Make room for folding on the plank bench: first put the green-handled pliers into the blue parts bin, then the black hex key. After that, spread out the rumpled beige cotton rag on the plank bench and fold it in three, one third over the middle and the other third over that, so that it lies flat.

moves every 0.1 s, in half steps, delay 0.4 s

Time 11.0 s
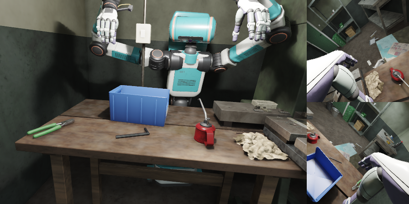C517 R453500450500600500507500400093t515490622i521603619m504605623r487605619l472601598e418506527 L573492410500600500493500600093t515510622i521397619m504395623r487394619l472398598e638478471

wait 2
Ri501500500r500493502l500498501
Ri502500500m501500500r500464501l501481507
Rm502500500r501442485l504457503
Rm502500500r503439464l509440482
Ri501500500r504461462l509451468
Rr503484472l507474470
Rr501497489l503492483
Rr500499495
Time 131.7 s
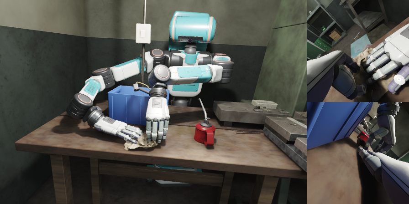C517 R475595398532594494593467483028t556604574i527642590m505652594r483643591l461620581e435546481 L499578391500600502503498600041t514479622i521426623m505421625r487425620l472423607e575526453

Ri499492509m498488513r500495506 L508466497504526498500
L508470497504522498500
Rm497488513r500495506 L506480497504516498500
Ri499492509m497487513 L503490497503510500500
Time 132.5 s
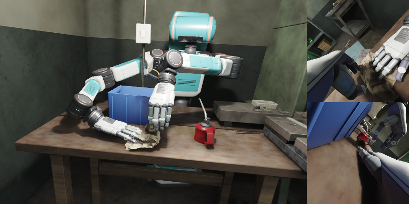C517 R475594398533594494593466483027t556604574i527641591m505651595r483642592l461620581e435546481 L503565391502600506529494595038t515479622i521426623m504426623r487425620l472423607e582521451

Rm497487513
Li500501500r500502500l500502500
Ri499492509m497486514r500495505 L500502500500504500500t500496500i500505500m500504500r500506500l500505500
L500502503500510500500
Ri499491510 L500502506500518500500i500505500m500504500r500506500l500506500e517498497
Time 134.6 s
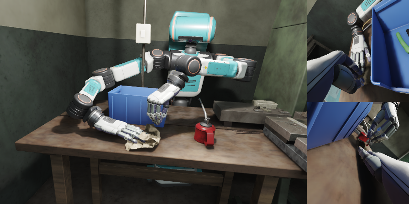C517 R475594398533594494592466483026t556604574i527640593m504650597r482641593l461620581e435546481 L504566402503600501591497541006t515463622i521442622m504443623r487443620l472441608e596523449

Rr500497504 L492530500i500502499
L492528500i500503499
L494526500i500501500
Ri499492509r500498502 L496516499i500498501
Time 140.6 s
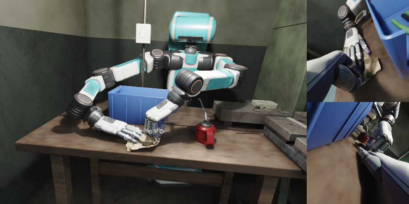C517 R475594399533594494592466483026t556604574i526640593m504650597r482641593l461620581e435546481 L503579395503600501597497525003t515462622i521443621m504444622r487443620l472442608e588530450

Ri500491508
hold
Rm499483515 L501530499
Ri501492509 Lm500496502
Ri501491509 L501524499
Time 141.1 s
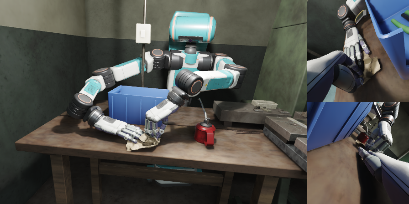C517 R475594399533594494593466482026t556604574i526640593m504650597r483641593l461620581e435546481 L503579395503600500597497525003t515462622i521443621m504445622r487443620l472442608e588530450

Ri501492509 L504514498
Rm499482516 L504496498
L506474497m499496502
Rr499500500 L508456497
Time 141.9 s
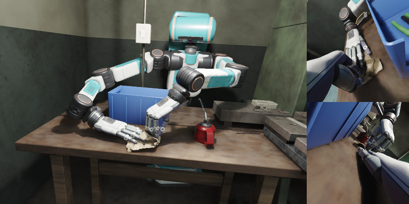C517 R475594398534594494592466483026t556604574i527640592m505650597r483642592l461620581e435547481 L504575395503600501597496525004t515462622i521443621m504441624r487443620l472442608e589529450

L552488497505510483500e511476500
L542492496504508484500
L527496498502504489500
L513500498503502494500
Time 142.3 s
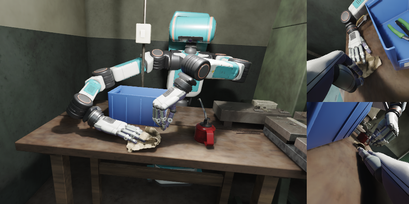C517 R475594398533594494592466483026t556604574i527640592m505650597r482642592l461620581e435546481 L511567395511599503597489521004t515462622i521443621m504443623r487443620l472442608e590524449

Ri499492508
Rm498482516
hold
hold
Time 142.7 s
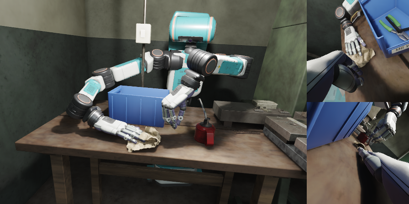C517 R475594398533594494592466483026t556604574i527640592m504650597r482642592l461620581e435546481 L520566395521598504596479516003t515462622i521443621m504443623r487443620l472442608e592520449

Lt507497500i500492502m500498501
Lt531485495i502466501m500485504r499491502l500497500
Lt545469482i504438489m499448501r497464502l494483500
Lt541456468i504434476m500425486r496440491l487462492
Lt516451459i503451472m501428471r497431475l489448479
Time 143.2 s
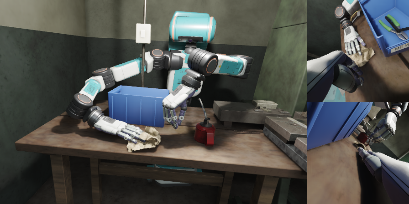C517 R475594398533594494592466483026t556604574i527640592m504650597r482642592l461620581e435546481 L520565395521598505596478516003t515462622i521443621m504443623r487443620l472442608e592520449

Lt499463466m502456473r499454476l491458475
Lt493480481m501483485r499475480l499476480
Lt492490492i500498498m500494493l501491490
Lt494495498i500498498r500495494l502496496
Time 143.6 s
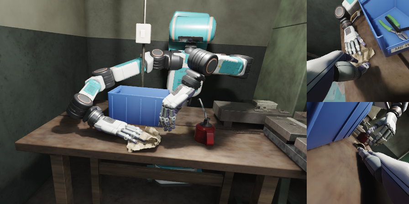C517 R475594398533594494592466483026t556604574i527640592m504650597r482642592l461620581e435546481 L520565395521598505596478516024t553442613i524397619m503410628r485421623l469431608e592520449

L507506498497500500500t495498501
L514510500494502500500i500498498m500499499
L524518498490502499500t501501501i500499498
Ri499493508 L531524499489502498500t501500500l500500499
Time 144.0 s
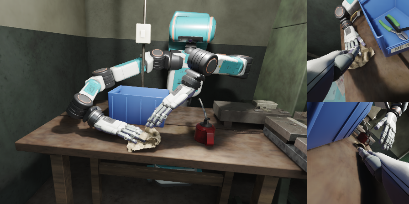C517 R475594398533594494592466483026t556604574i527640592m504650597r482642592l461620581e435546481 L520566395521598505596478516026t560398574i526362595m504352599r482361595l460382583e592520449

L530528500489502498500
L520528502492502500500
L510530501494502500500
L504530498t498499500
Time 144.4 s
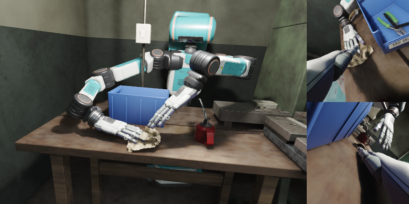C517 R475594398533594494592466483026t556604574i527640592m504650597r482642592l461620581e435546481 L523567395521598500596479516026t556396574i526360593m504350597r483358592l460380581e597521449

L499528499
L499524499
Rm498482517 L499514499t500501500
L499506499t501501500
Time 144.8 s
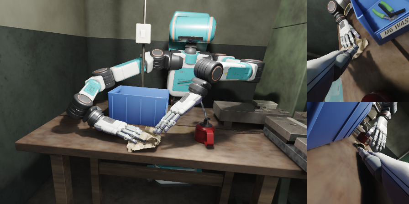C517 R475594398533594494592466483026t556604574i527640592m504650597r482642592l461620581e435546481 L528573395522597492597479516027t558397574i527360592m504350597r483358592l460379581e605524449

Lt499500500
hold
R497524503i499492508 Lt499499500
L499506499
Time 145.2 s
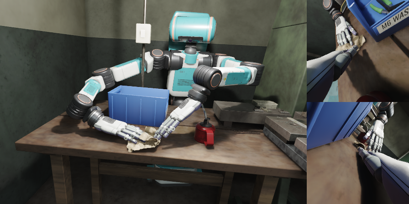C517 R475594398533594494592466483026t556604574i527640592m504650597r482642592l461620581e435546481 L528578395522597492597479516026t556396574i527360592m504350597r483358592l460379581e605526449

Ri499492507 L499510499
Rm499482517 L500514500
L500516500t501500500
Ri499492508 L500516497
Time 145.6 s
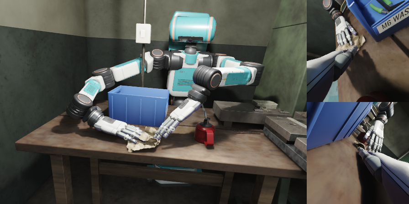C517 R475594398533594494592466483026t556604574i527640592m504650597r482642592l461620581e435546481 L528578395522597492597479516026t555396574i527360592m504350597r483358592l460379581e605526449

Ri499491509 L500514497
L501512499
Lt498500500m501503504
Lm501504505
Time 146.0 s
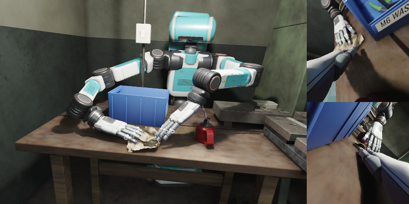C517 R475594398533594494592466483026t556604574i526639592m504650597r482642592l461620581e435546481 L528581395522597492597479516026t556396574i527360592m504350596r483358592l460379581e605528449

Ri500492509 Lt499500500m501504506
Rm499482516 Lt498499500m501505506
R490520502 L500510500t500499500m501505506
R484512502i500493508 L500516500t498499500m501506507
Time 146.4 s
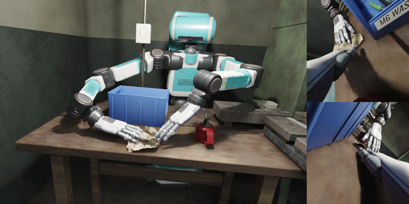C517 R475594398533594494592466482025t556604574i526639592m504650597r482642592l461620581e435546481 L528582395520598492597481516028t557397574i526360592m504348593r483358592l460379581e606529449

R476502502505500513500m499483515 L501518499t501500500
R468492502i500495506m499484513 L501520499t499500500m502507508
R469482501i500497504m499486511 L500520500m502507509
R475472501503502508500i500499501m499490509 L501522501m502508510
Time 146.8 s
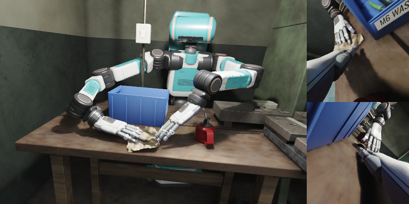C517 R475594398533594494592466483025t556604574i527639593m504649598r482642592l461620581e435546481 L528582395520598492597482516027t556396574i527360592m504348594r483358592l460379581e606529449

R475464501503504508500i500502498m500492506 L504522501i501501501m502510511
R470462500503506506500i500504495m500501499 L504522501m501510512
R459474497502506504500m501510491 L504522501i501502501m501512514
R446492499500508503500i500503497m501511491 L504524504i501503502m501513515
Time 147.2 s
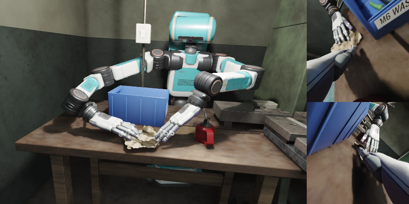C517 R470590399530595495594469482018t556604574i527634599m504641605r482642592l461620581e434544481 L527583394518598491597483516028t555396574i526359591m504347592r483358592l460379581e606530449

R438500499500510503500i500503497m501510491 L503524503i501503503m501514516
R435504499501512501500 L504524501i501503504m502515517
R448514497500510500500m500505495 Lm502516517
R465528497i500501498e504500493 Li501503504m501517517
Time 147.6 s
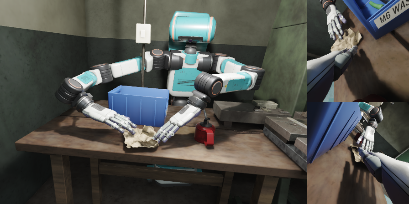C517 R463583399526596496594474478019t556604574i527637596m503638608r482642592l461620581e432540482 L527583394517598491598485516029t555396574i527358590m504346591r483358592l460379581e607531449

R481532496 Lm501517518
R491526497 Lm501518518
R499518499501500501500 Li500503504m501518519
R500508497m500500499 Lm502519519
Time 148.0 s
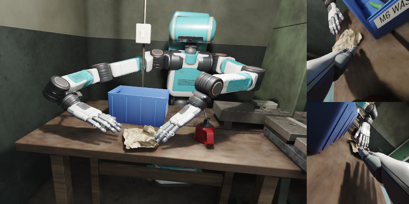C517 R450584399525597494592474471025t556604574i527640593m504648599r482642592l461620581e432540483 L527583394516598490598486516028t555396574i527359591m504347592r483358592l460379581e607531449

Lm502520519
R499502499m500499500 Lm502520520
Rm500500501 Lm502521520
R501502499 L509526503i501502503m502521520
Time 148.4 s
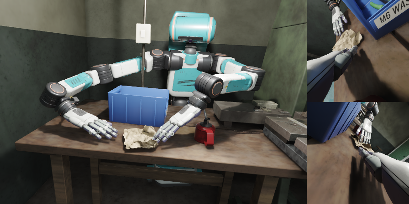C517 R447589398525597494592474471026t556604574i527641592m504650597r482642592l461620581e433541481 L527583394515598490598486516027t555396574i527360592m504347593r483358592l460379581e607531449

R508506497497502497500 Lm502522520
R517510497496502493500
R523510496496500493500m500500499 Li501502502m502523521
R528508493497500494500m500501499 Li501502502
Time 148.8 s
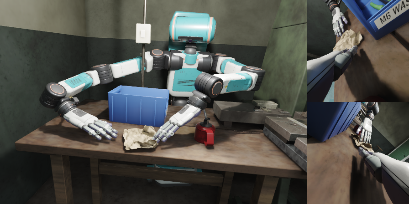C517 R447590398524597494592475471026t556604574i527641591m504650597r482642592l461620581e433541481 L526583394515598490598487516027t555396574i527360593m504348594r483358592l460379581e607531449

R530504495498500496500 Lm502523521
R530504498 Li501501501
R528502496 Lm502524521
R528498496
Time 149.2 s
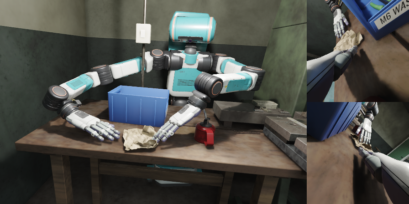C517 R450591398528596491591471471026t556604574i527641591m504650597r482642592l461620581e433543482 L526583394515598490598487516026t555396574i527360593m504349595r483358592l460379581e607531449

R527492498 Li501501501m502525521
R520486499500498500500 Lm503525522
R516478498500496500500 Li501501500
R513470498500496500500 Lm503526522
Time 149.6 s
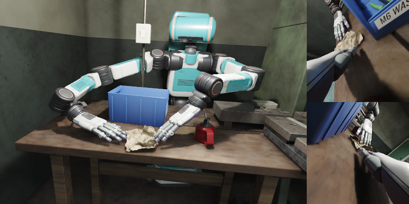C517 R457592397529595490591469471027t556604574i527641591m504651596r482642592l461620581e432544483 L526583394515598490598487516027t555396574i527360593m504349595r483358592l460379581e607531449

R518470498500494500500
R523474499500492500500
R530480498500492497500 Li501501502m503527522
R534486499498494496500 Li500501502
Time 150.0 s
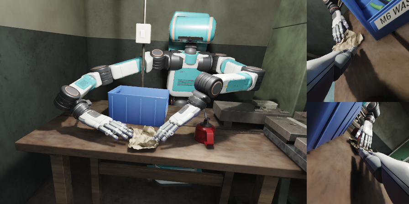C517 R462589397529595491591469472027t556604574i527641591m504651596r482642592l461620581e432543483 L526583394515598490598487516026t555396574i527361593m504349595r483358592l460379581e607531449

R534496499500494497500 Li500500501m503527523
R534502499501494496500e507500490 Li500499499m503527522
R531508499500494494500 Lm503527522
R525512499
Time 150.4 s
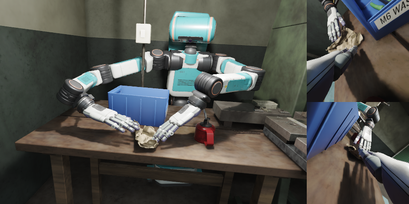C517 R467583397530595492592469477027t556604574i527641591m504651596r482642592l461620581e432542482 L526583394515598490598487516026t555396574i527361593m504349595r483358592l460379581e607531449

R518516501500498497500 Lm503528523
R513514501
hold
Lm503529523
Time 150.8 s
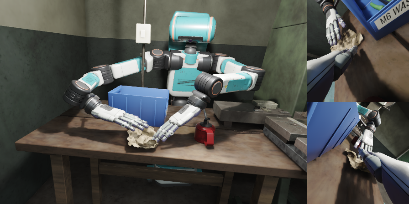C517 R474582397534594493592466481027t556604574i527641591m504651596r482642592l461620581e434542481 L526583394515598490598487516026t555396574i527360593m504349596r483358592l460379581e607531449

R501502499
hold
Lm504529523
hold
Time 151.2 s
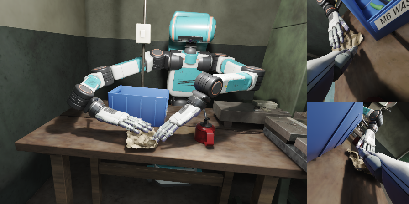C517 R477585397535594493592465482027t556604574i527641591m504651596r482642592l461620581e434544481 L526583394515598490598487516026t555396574i527360592m504350596r483358592l460379581e607531449

Lm504528523
R491496497
R482490499501502501500
R465484500502504504500
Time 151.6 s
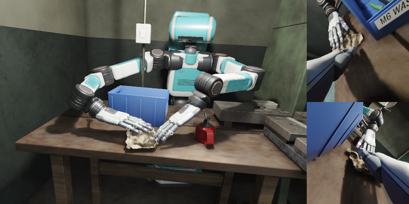C517 R477585397535594493592465482027t556604574i527641591m504651596r482642592l461620581e434544481 L526583394515598490598487516026t555396574i527360592m504350596r483358592l460379581e607531449

R448482500500504506500
R434486501502506504500
R426492502502508504500
R426500502502510504500
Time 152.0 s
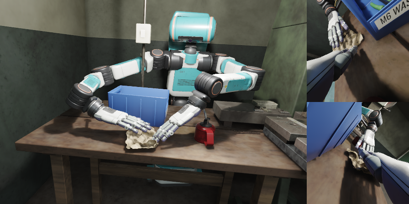C517 R476584397534594493592465482027t556604574i527641591m504651596r482642592l461620581e434543481 L526583394515598490598487516026t555396574i527360592m504350596r483358592l460379581e607531449

R431506501502510504500
R446518502500506503500e499494499
R466530501500504500500 Lm504529523
R477538501
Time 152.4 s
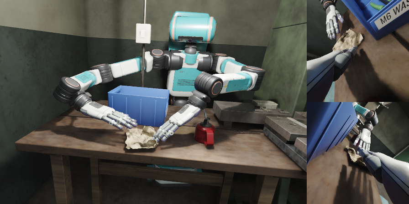C517 R462581398531595492592468477027t556604574i527641591m504651596r482642592l461620581e432541482 L526583394515598490598487516026t555396574i527360592m504350596r483358592l460379581e607531449

R487542502500502500500
R492540500500502500500
R493532499
R496520499
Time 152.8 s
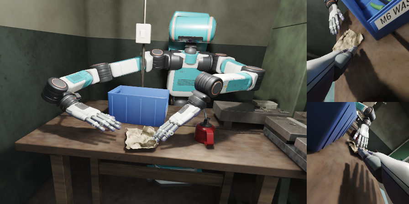C517 R450584398529595491591470472027t556604574i527641591m504651596r482642592l461620581e432540483 L526583394515598490598487516026t555396574i527360592m504350596r483358592l460379581e607531449

R497508500500500500500
R500502500
hold
hold
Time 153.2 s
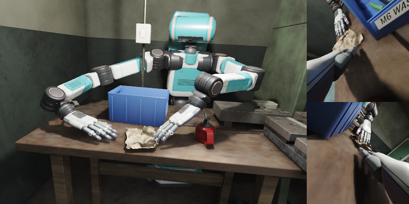C517 R447592398529595491591469471027t556604574i527641591m504651596r482642592l461620581e433543481 L526583394515598490598487516026t555396574i527360592m504350596r483358592l460379581e607531449

hold
hold
R500502497
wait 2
R511502497
R523502496
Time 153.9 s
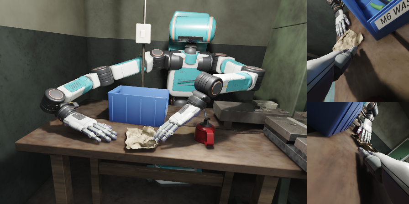C517 R447593399529595490591469471027t556604574i527641591m504651596r482642592l461620581e434544481 L526583394515598490598487516026t555396574i527360592m504350596r483358592l460379581e607531449

R531502496
R534500496
R535502497
R534500496
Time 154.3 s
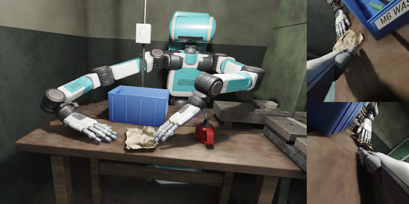C517 R447594398529595490591469471027t556604574i527641591m504651596r482642592l461620581e434544481 L526583394515598490598487516026t555396574i527360592m504350596r483358592l460379581e607531449

R535500495
R535498495
R527490498e496494499
R517482497500498500500e497488497
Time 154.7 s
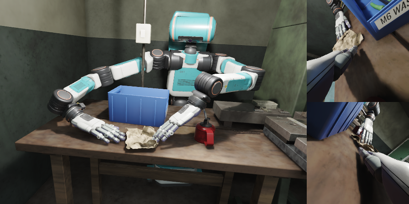C517 R455594398529595491591469471027t556604574i527641591m504651596r482642592l461620581e433545483 L526583394515598490598487516026t555396574i527360592m504350596r483358592l460379581e607531449

R514478497500494500500
R514478497501494499500
R517482497500494497500
R520484497499494499500
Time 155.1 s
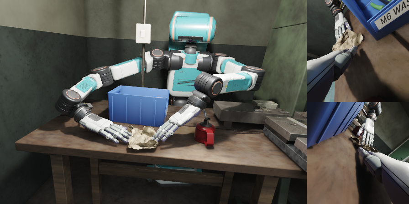C517 R462592397529595491591469471027t556604574i527641591m504651596r482642592l461620581e432544484 L526583394515598490598487516026t555396574i527360592m504350596r483358592l460379581e607531449

R521488498500492497500
R518494498500494497500
R510498498
hold
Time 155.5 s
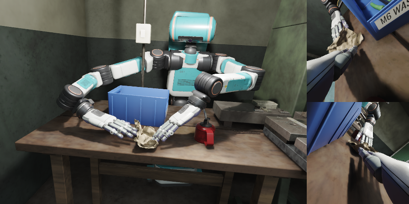C517 R466588397530595492592468475027t556604574i527641591m504651596r482642592l461620581e433543482 L526583394515598490598487516026t555396574i527360592m504350596r483358592l460379581e607531449

hold
hold
R507502498500498500500
R516502501500498497500
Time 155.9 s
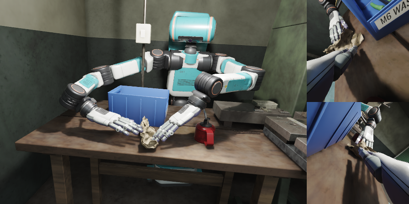C517 R469586396532594493592467479027t556604574i527641591m504651596r482642592l461620581e434543481 L526583394515598490598487516026t555396574i527360592m504350596r483358592l460379581e607531449

R520502502500498497500
R520504502500498497500
R521506501500496497500
R521508501
R517512502500498497500
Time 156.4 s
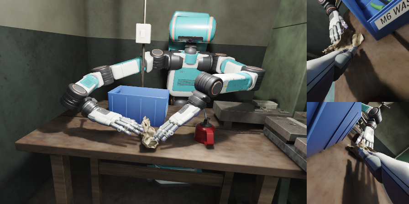C517 R471586397533594493592466480027t556604574i527641591m504651596r482642592l461620581e434543481 L526583394515598490598487516026t555396574i527360592m505350596r483358592l460379581e607531449

R513516501498498496500 Lm503529523
R508518500
R503516500500500497500
R499510499
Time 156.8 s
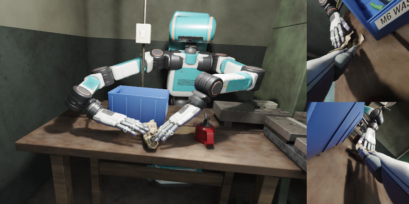C517 R475587397534594493592465481027t556604574i527641591m504651596r482642592l461620581e434545481 L526583394515598490598487516026t555396574i527360592m505350596r483358592l460379581e607531449

hold
hold
hold
R497508500
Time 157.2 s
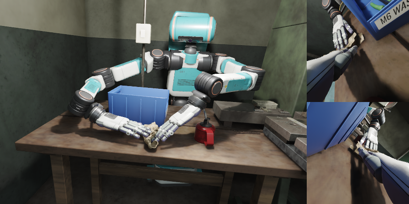C517 R478590398537593493591462483027t556604574i527641591m504651596r482642592l461620581e435547481 L526583394515598490598487516026t555396574i527360592m504350596r483358592l460379581e607531449

R497514500500500497500
R496516499
R493516499500500497500
R491514497500500497500
R494514497500500497500
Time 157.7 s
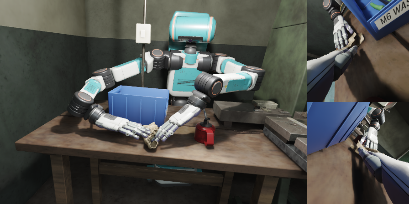C517 R477591398537593493591462482027t556604574i527641591m504651596r482642592l461620581e435547481 L526583394515598490598487516026t555396574i527360592m504350596r483358592l460379581e607531449

R496510499e500498497
hold
hold
hold
